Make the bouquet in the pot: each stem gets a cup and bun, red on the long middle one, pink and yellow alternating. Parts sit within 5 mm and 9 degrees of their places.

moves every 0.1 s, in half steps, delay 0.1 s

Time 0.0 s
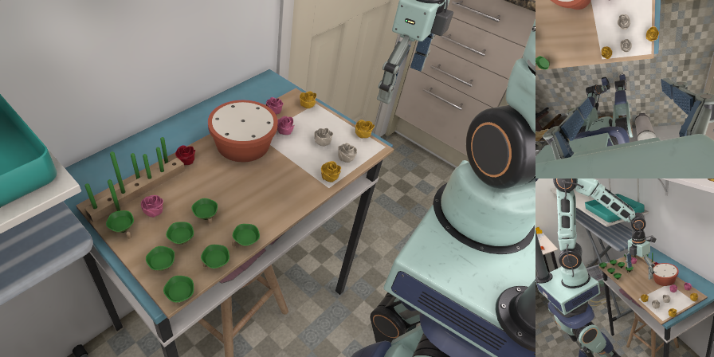C545 R571627447499600500561500579138e585506378

hold
B505502494
B518505479
B533509462
B543512451
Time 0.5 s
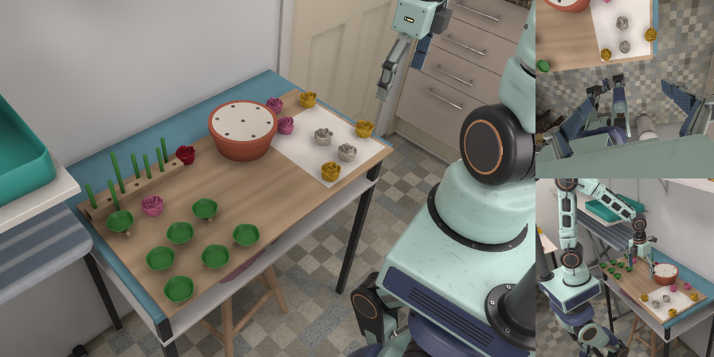C545 R570627450499600501564500577138e583506379

B543512450
B534510460
B519506477
hold
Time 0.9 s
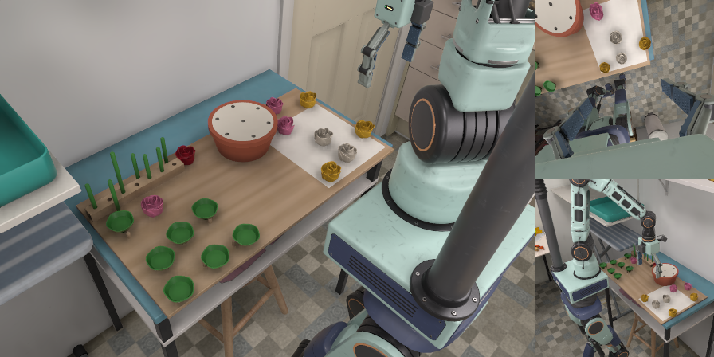C545 R565627459500600500574500568138e569506388

hold
hold
hold
hold
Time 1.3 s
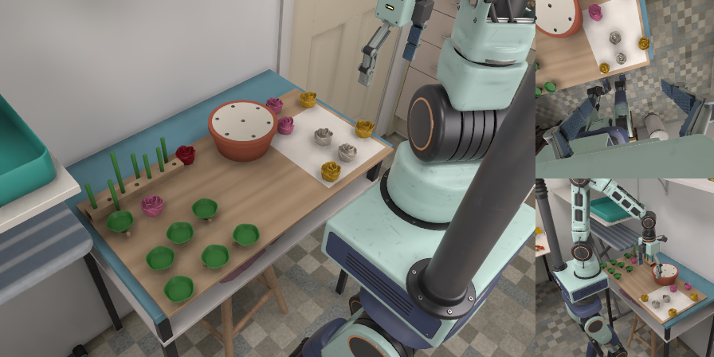C545 R566627459499600500574500568138e568506388

hold
R496502513500500500460
R490504531498500499460
R469508550498500499460
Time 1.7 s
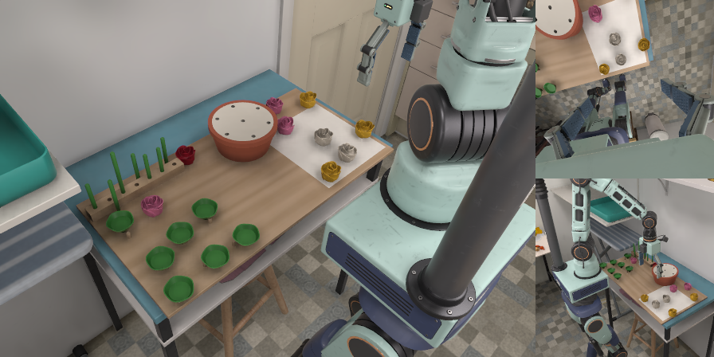C545 R565627461499600500574500568133e568506389

R445510558501500498460
R419510547501500498460
R399510529502500501460
R391510509502500501460
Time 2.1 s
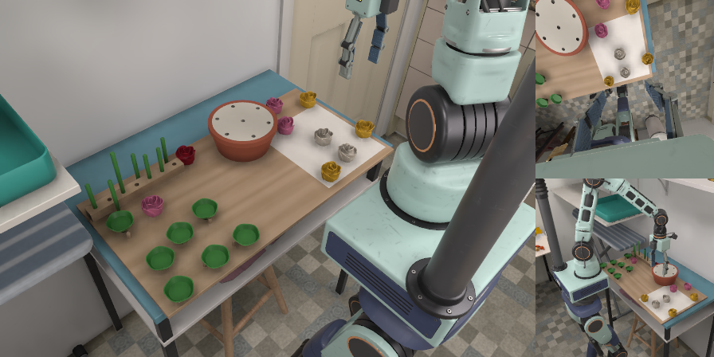C545 R551629471501600499574500568079e564508401

R391508496502500501460
R391508487502500501464
R392508481
R394508475
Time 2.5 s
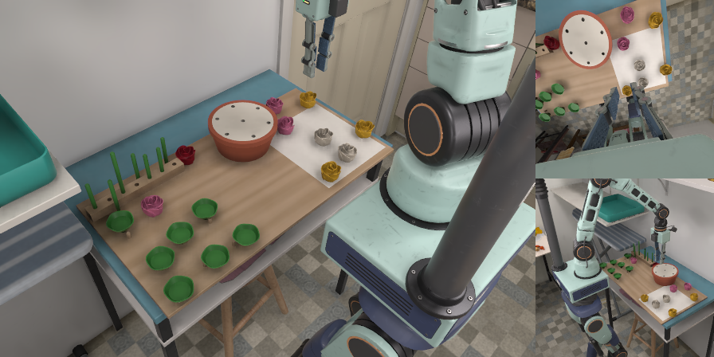C545 R527631470501600500574499568022e557510405

R391508472
R395508469
R394508466
R395510464
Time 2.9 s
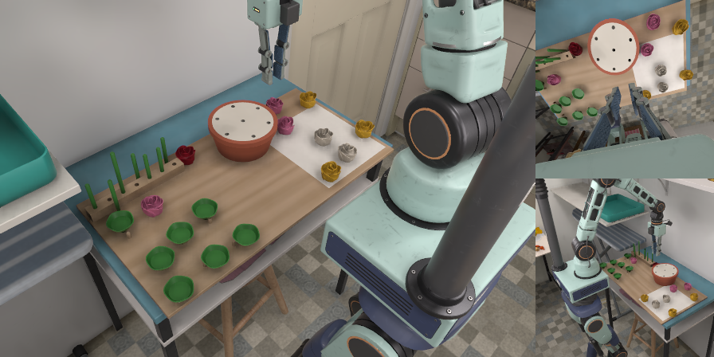C545 R504633463501600500574499567021e549512407

R396510463
R396510463
R399510462
R399512460
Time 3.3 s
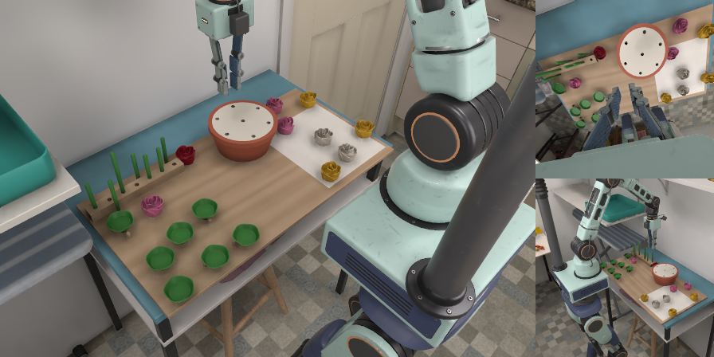C545 R481635455501600500574499567021e538516409

R397512456
R397514456
R398516457
R401518456
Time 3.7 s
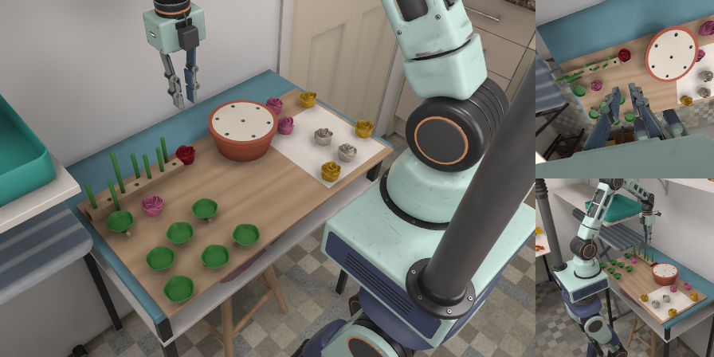C545 R458638446501600500574500567021e526523410

R402518454
R400522454501500503500
R404526455
R412532457
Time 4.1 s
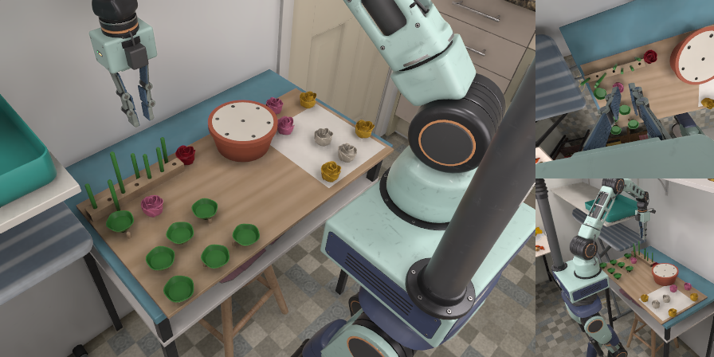C545 R437642436501600500574500567021e512532409

R425536461
R448536475
R473530487
R493516496
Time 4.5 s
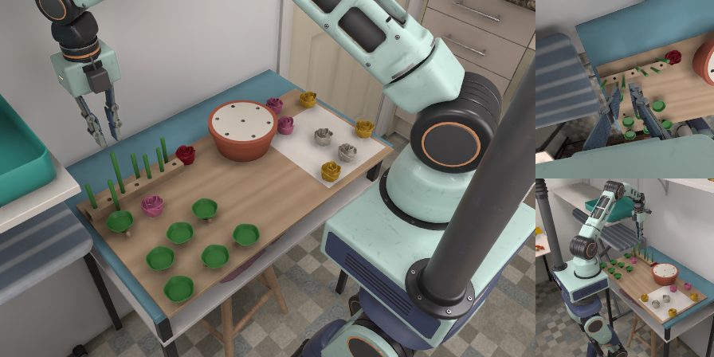C545 R423650429501600500574500567021e500544406

R498502499
hold
R500500500
R500502500
R502512496
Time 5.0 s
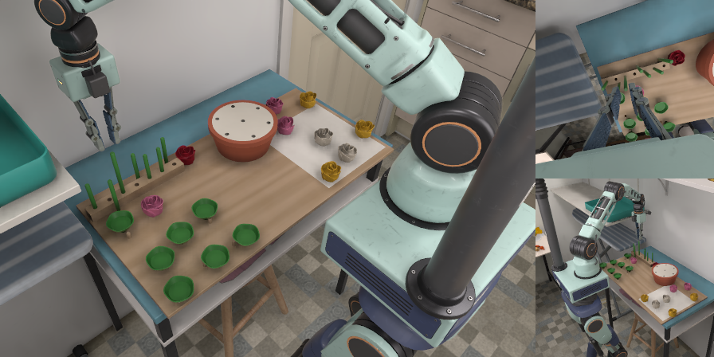C545 R422651428500600500574500567021e499545406

R503524495
R503536495
R504542495
R504538497
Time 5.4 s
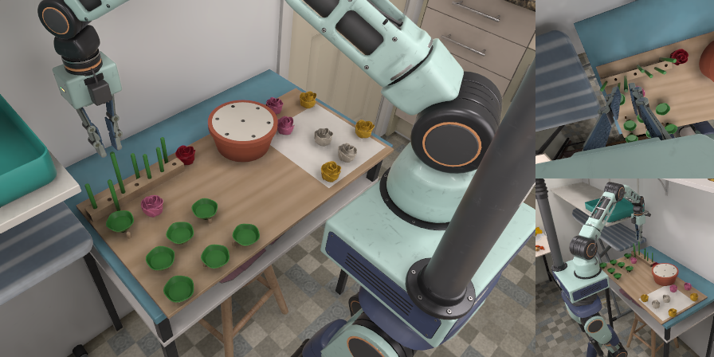C545 R423655427500600500574500567021e498547406

R500530500
R500516500
R500504500
hold
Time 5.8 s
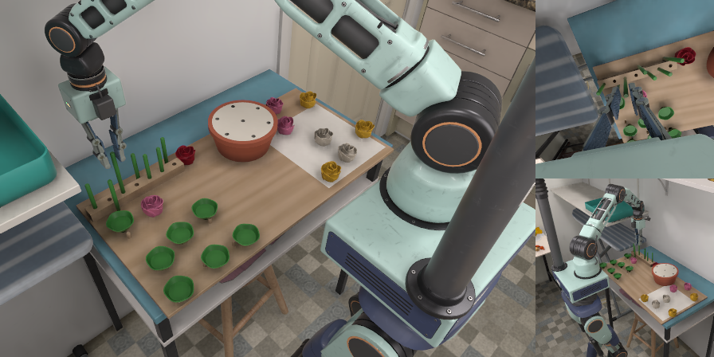C545 R423662427500600500574500567021e496549407

R500500500500500500479
hold
hold
hold
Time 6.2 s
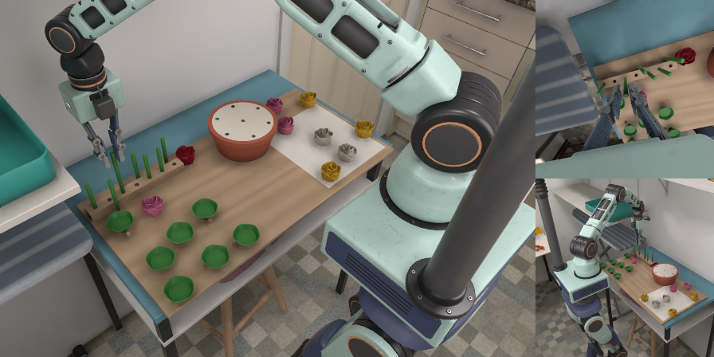C545 R423662427500600500574500567013e496549407

hold
hold
R500498500
R500486500
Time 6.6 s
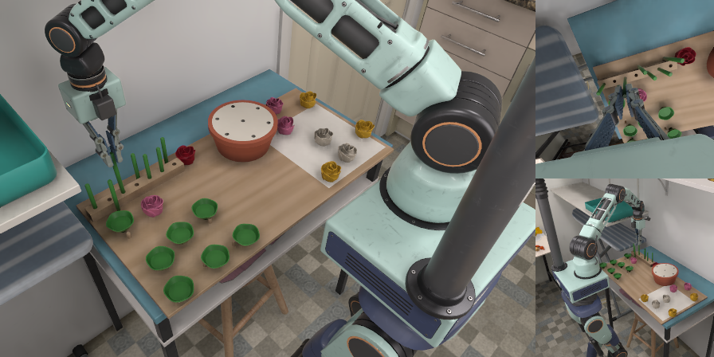C545 R423662427500600500574500567008e496549407

R500470500
R501442503
R505418504
R519406516500502500500
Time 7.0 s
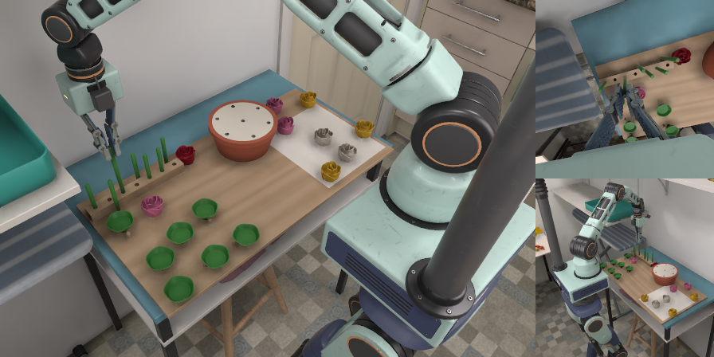C545 R423657427500600500574500567008e498546406

R536408526
R552418539
R565432549
R573446556e557458519
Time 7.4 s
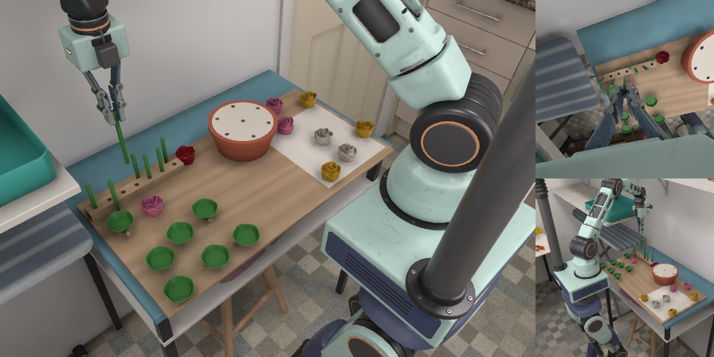C545 R429637431499600500574501567008e508534406

R578456560
R582466564501502498500
R584472565
R585480564
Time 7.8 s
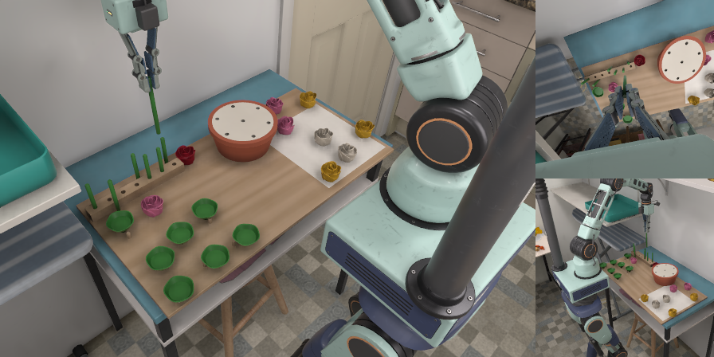C545 R445626444499600500574501567008e521525409

R586486566
R586492566499502497500
R586498566
R587508564
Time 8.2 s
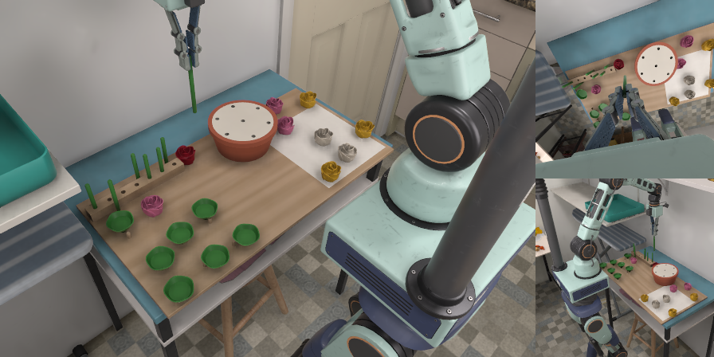C545 R463622458499600500575500566008e531520412

R585516564
R577528557
R563538549
R539540530
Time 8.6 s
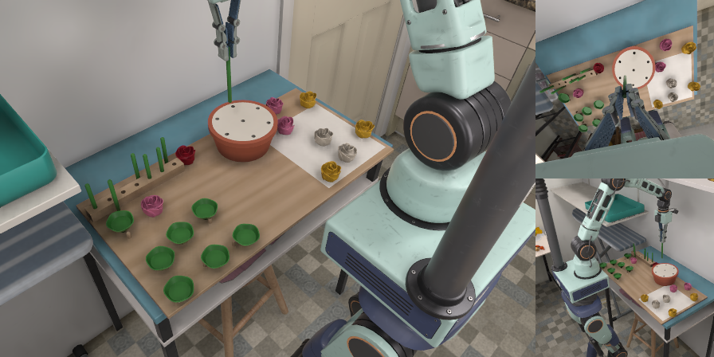C545 R484625474500600500575500566008e538520416

R516532512
R505516503
R502504501500502500500
hold
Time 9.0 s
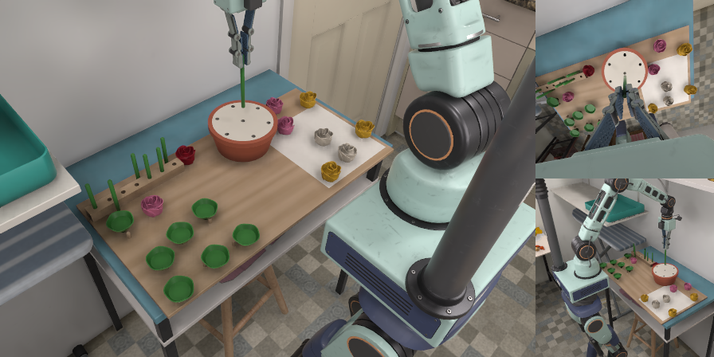C545 R489632478500600500575500566008e539521419

hold
R498512499
R498524499
R498534499
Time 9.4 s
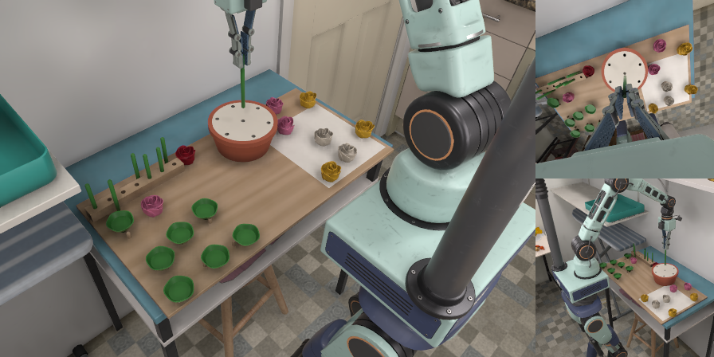C545 R489633478500600500576500565008e538521419

R500536500
R500532500
R500526500
R500520500
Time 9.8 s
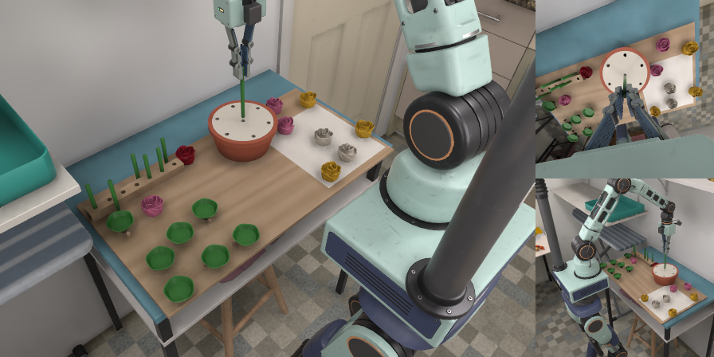C545 R489640478500600500576500565008e536524422

R501518498
R500524500
R501532498
R501540498
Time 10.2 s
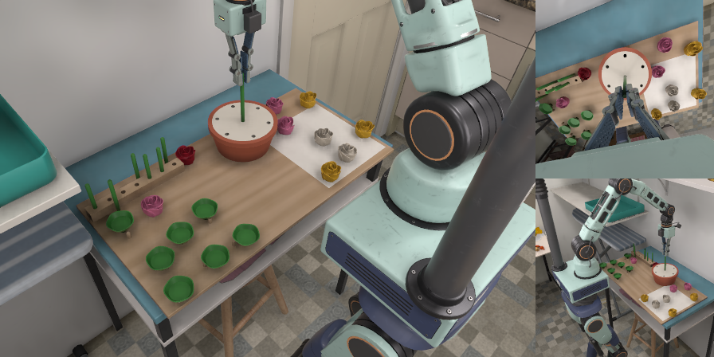C545 R489644478500600500576500565008e535525423

R501546498
R501546498
R501540498
R501530498
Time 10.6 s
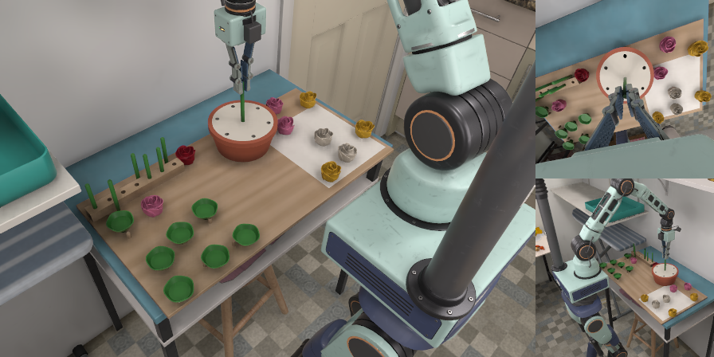C545 R489651478500600501576500565008e534528425

hold
hold
R501508498
R501504498500498500512
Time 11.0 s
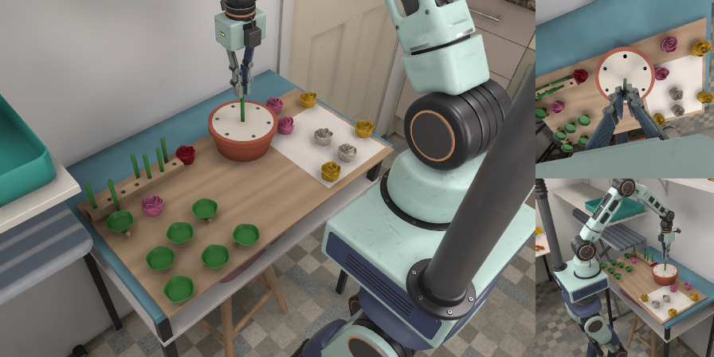C545 R489653478500600500576500565008e533528426

R501502498
hold
hold
R500498500
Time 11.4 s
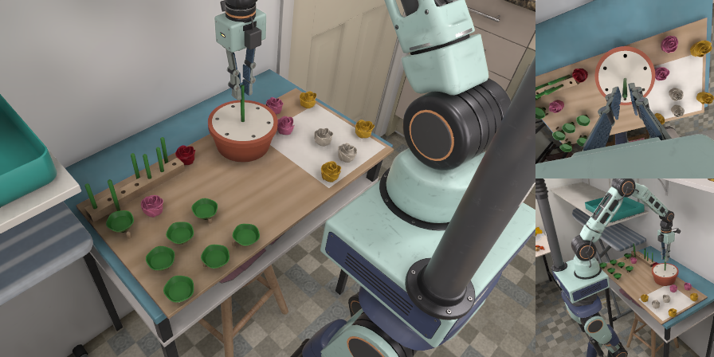C545 R489653478500600501576500566020e533528426

R500486500
R498472499
R498458499500502500500
R495454497
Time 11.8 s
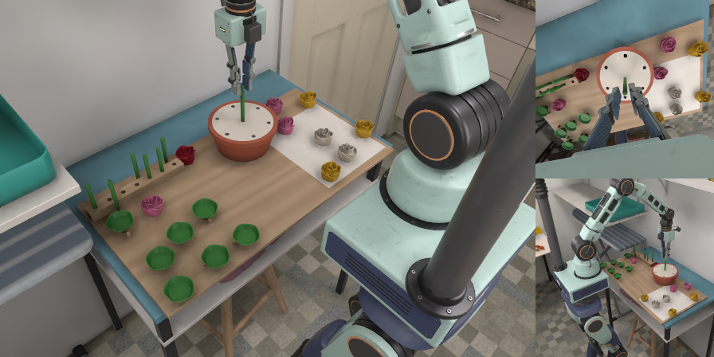C545 R489649478500600501576500565020e534527425

R473462487500504500500
R445476471500508500500
R422498460498508499500
R409516454500508500500
